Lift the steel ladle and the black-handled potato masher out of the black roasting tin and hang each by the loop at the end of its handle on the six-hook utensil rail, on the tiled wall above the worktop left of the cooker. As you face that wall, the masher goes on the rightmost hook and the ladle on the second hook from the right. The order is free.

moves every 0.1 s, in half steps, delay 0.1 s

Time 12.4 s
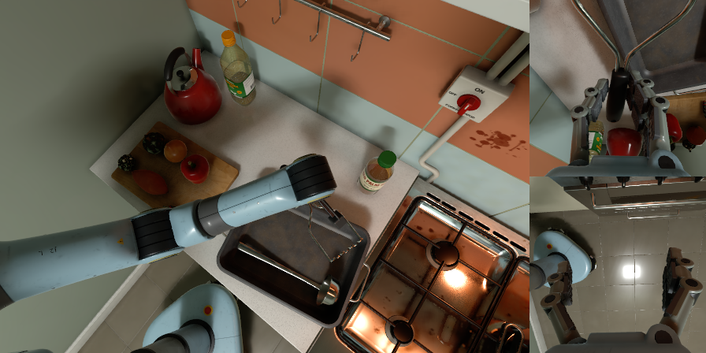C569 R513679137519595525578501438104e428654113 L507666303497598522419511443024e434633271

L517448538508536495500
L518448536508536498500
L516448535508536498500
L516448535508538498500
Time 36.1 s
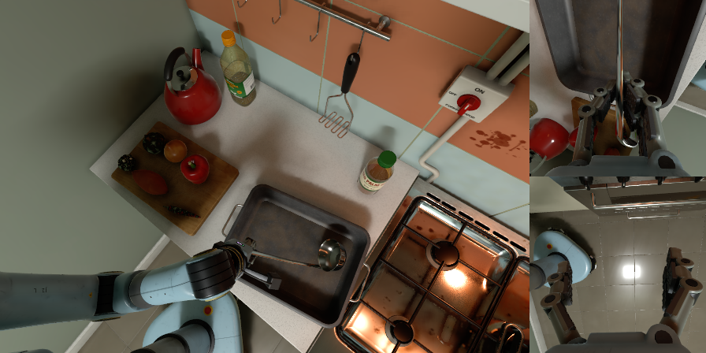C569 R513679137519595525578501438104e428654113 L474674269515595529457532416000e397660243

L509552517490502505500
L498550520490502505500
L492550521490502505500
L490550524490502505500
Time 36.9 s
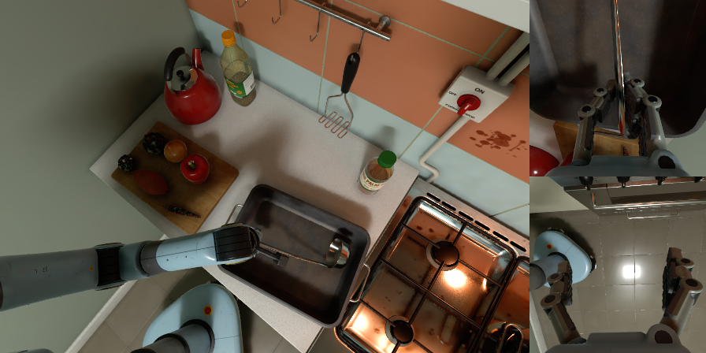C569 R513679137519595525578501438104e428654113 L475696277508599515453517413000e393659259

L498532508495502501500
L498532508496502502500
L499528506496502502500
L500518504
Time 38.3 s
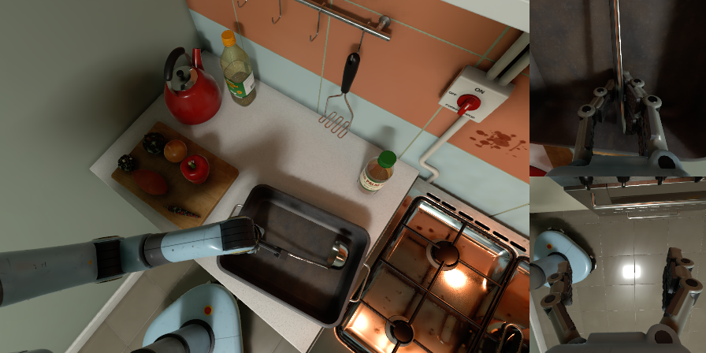C569 R513679137519595525578501438104e428654113 L474705279506599511451512413000e392659262

L500500500500500500510
L500500500500500500504
L504498498
L513498494
L522500490
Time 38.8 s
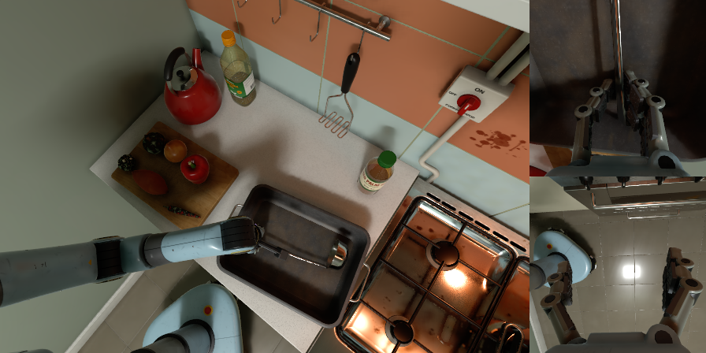C569 R513679137519595525578501438104e428654113 L475705279506599511452512413010e393659262

L526500488
L523500488
L522500490
L522500490
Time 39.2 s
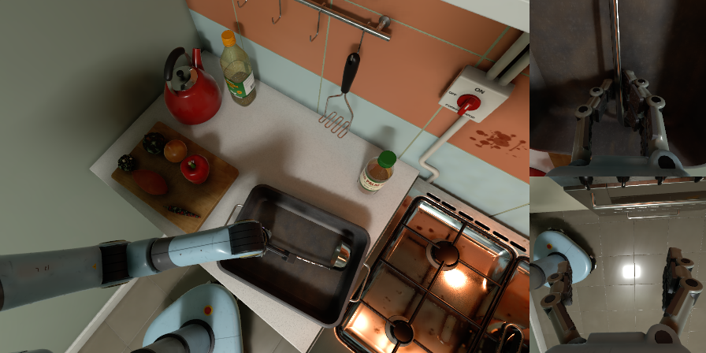C569 R513679137519595525578501438104e428654113 L480705277506599511451512413010e397658259

L524498491
L519500492
L510500495
hold
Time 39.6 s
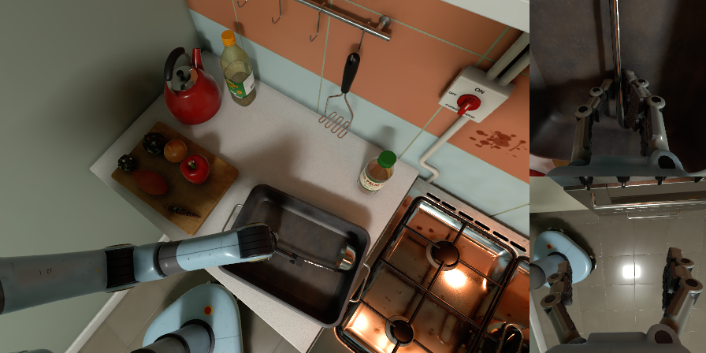C569 R513679137519595525578501438104e428654113 L483706276505599511452512413010e402657257

L498498499
L498498499500500500495
L498500499500500500495
L500500500
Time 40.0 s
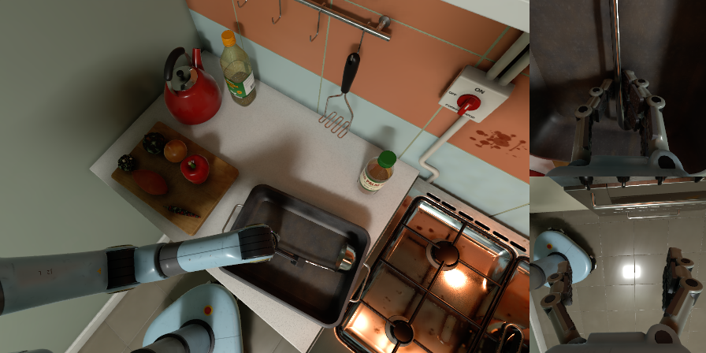C569 R513679137519595525578501438104e428654113 L484705275506599511452512413009e402657256

hold
L500498500
hold
hold
hold
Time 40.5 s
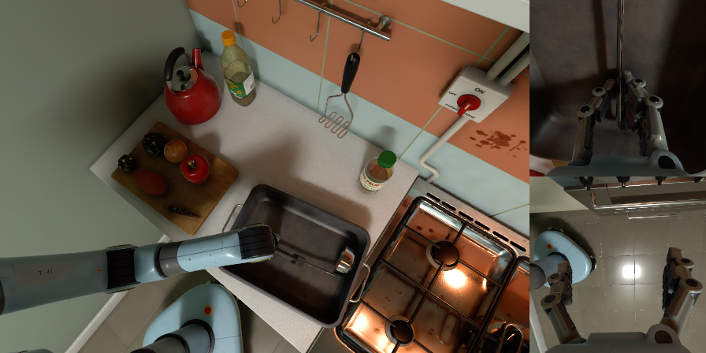C569 R513679137519595525578501438104e428654113 L484706275505599511452512413003e402657257

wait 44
L500488512507508504500
L500476528514514508500
L498468538521520512500
L498464543524520514500
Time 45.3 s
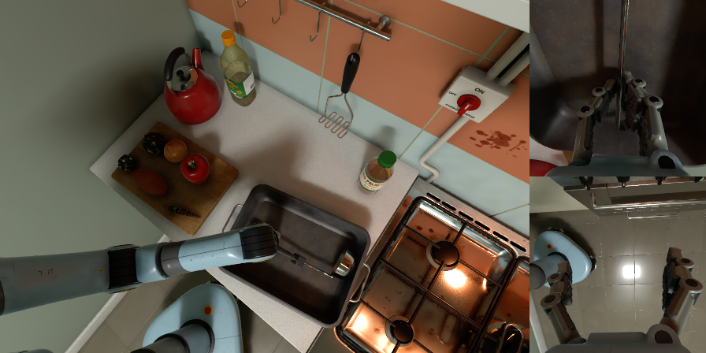C569 R513679137519595525578501438104e428654113 L484703279503599517447516417003e403657257

L498462543523520516500
L500460542523520516500
L503458542526522515500
L505456538526522515500
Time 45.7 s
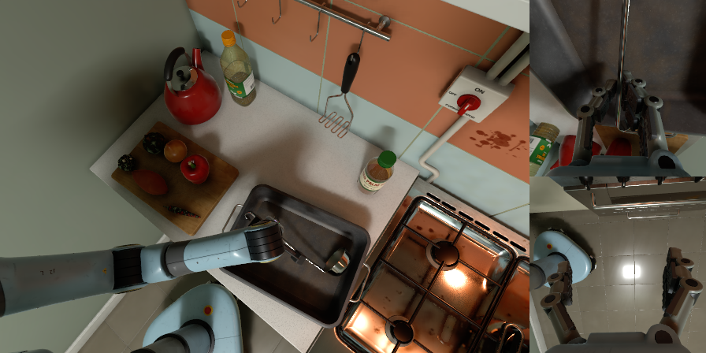C569 R513679137519595525578501438104e428654113 L484695287496594533433522429003e408655257

L504454535526520515500
L506454532524520514500
L508454530524520514500
L510450530526520515500
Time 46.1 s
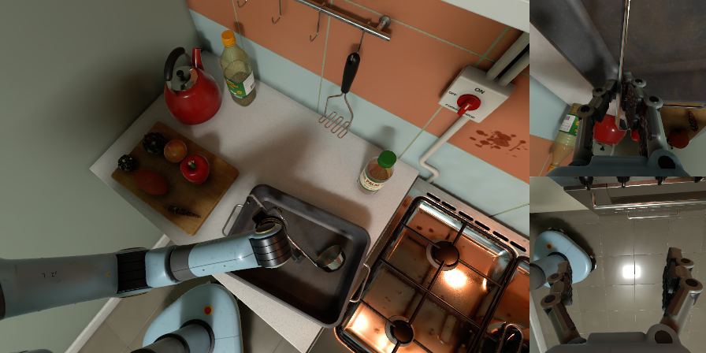C569 R513679137519595525578501438104e428654113 L485686294492586550421525444002e412654255

L511444528526520515500
L512438526524520514500
L513430524524520514500
L514424523524520514500
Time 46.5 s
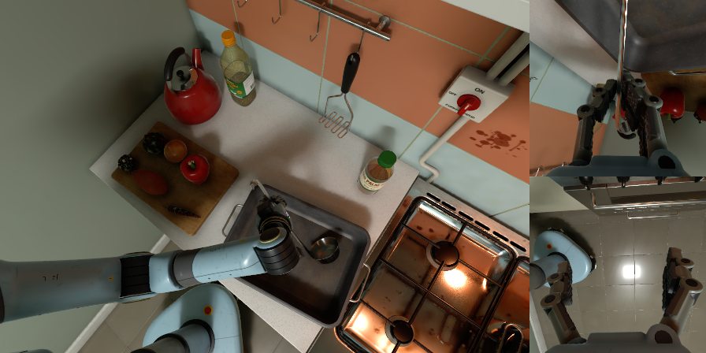C569 R513679137519595525578501438104e428654113 L487674300491576565412524460002e415652252

L515418521524520514500
L514412523524522514500
L512408523526522515494
L511404525525520513500
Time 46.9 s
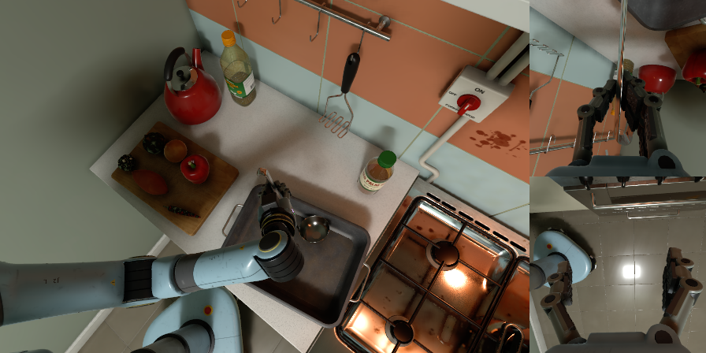C569 R513679137519595525578501438104e428654113 L490658305494563578404519478002e419650250

L508414521522516511500
L507432516518512509500
L504462509510506506500
hold
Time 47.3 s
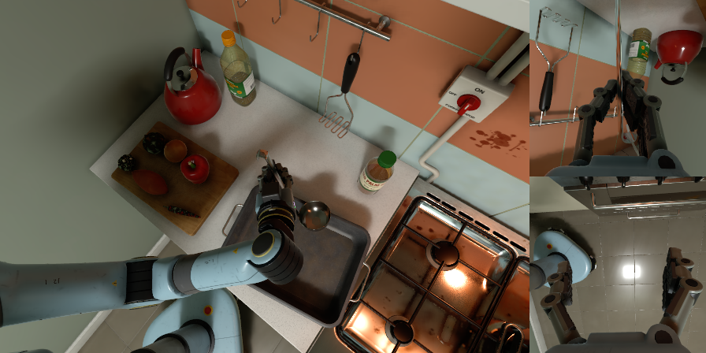C569 R513679137519595525578501438104e428654113 L492643308498552585402514489000e422649249

hold
hold
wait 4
L501484522504508505500
L504466547510514511500
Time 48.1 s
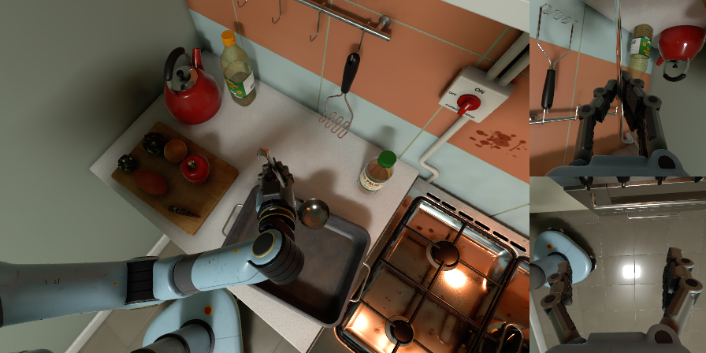C569 R513679137519595525578501438104e428654113 L492641309498551586401513490000e422648249

L506454567513518517500
L507454574514518520500
L509462578515520521500
L508470580515522521500
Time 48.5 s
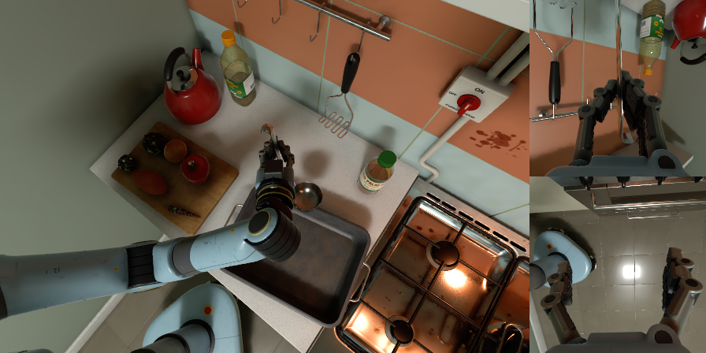C569 R513679137519595525578501438104e428654113 L493635318502545589400504500000e422647259

L510478581515522521500
L510482581515522521500
L510486581514522523500
L510488581516524524500
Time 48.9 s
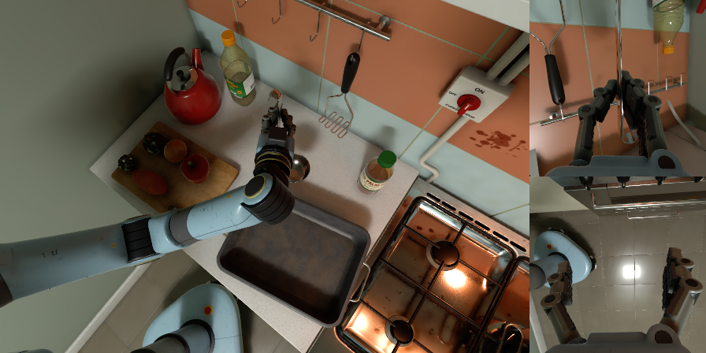C569 R513679137519595525578501438104e428654113 L496629337510535593402485516000e419645272

L513490583515522521500
L519492581516520516500
L528498573512514507500
L536504564509508501500
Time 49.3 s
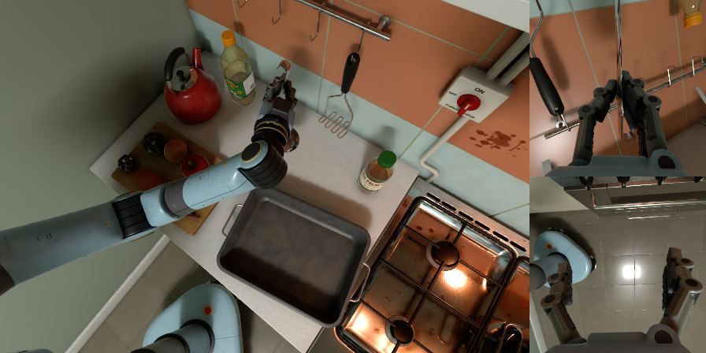C569 R513679137519595525578501438104e428654113 L499627354519526595409469527000e415641284

L539508551505504496500
L534506541504502493500
L521504524
hold
